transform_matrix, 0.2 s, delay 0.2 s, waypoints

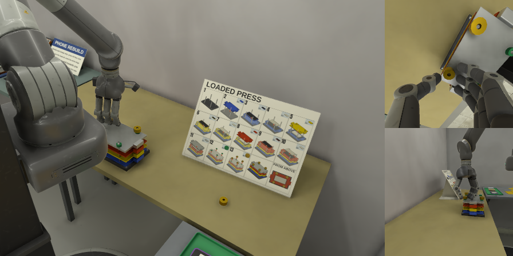R 362 247 116, -3 4 -100, -78 -63 -1, 33, tips 0 -30 176, 30 27 178, 0 27 178, -30 25 177. Base. Camera -145 -646 794, 60 55 -58, 71 -70 7
matrix: 0.627 -0.778 -0.025 0.362 -0.777 -0.628 0.042 0.247 -0.049 -0.007 -0.999 0.116; gripper: 0.033; thumb: 0.000 -0.030 0.176; index: 0.030 0.027 0.178; middle: 0.000 0.027 0.178; ring: -0.030 0.025 0.177
base: 0.000 0.000 0.000

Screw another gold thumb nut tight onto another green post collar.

matrix: 0.661 -0.750 -0.027 0.362 -0.749 -0.661 0.041 0.247 -0.049 -0.007 -0.999 0.115; gripper: 0.032; thumb: 0.000 -0.029 0.176
